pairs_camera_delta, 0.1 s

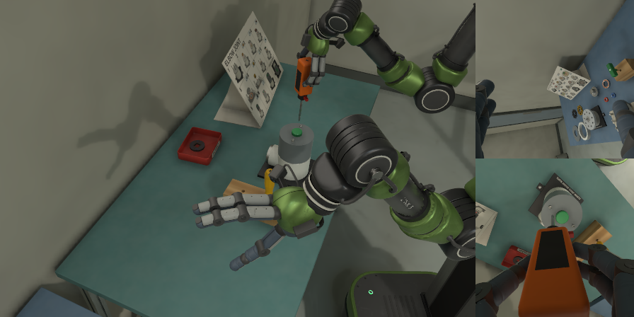R 197 -237 1250, -19 76 62, 34 64 -69, 35, tips 0 -27 145, 12 25 146, -12 25 146. L -21 121 627, -92 39 5, 31 63 72, 126, tips 0 75 145, 12 -74 147, -12 -74 147. Base. Camera 1888, 0 -72 -70

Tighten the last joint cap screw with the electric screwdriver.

R: position x=-16 y=+28 z=-37 rotation rx=-0.1 ry=+0.4 rz=+0.2 grip=-15 thumb thumb_x=+0 thumb_y=+39 thumb_z=-20 index index_x=+0 index_y=-30 index_z=-12 middle middle_x=+0 middle_y=-29 middle_z=-11 | L: position x=+4 y=+3 z=-2 rotation rx=+0.1 ry=+0.0 rz=+0.0 | base forward=+0 left=+0 turn_left=+0.0
